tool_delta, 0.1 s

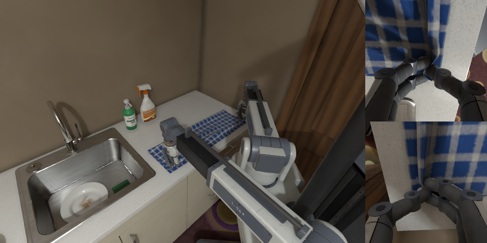R 398 738 1015, 0 100 0, -66 -1 75, 0, tips 0 -3 140, 12 6 145, -12 5 144. L -60 734 629, 0 100 0, 66 0 -75, 0, tips 0 8 143, 12 -3 146, -12 -3 145. Camera 1675, 0 60 80, 100 1 0

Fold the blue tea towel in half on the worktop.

R500500500500500500523t500480505i500515502m500516502 L500500500500500500522t500514502i500482501m500482501
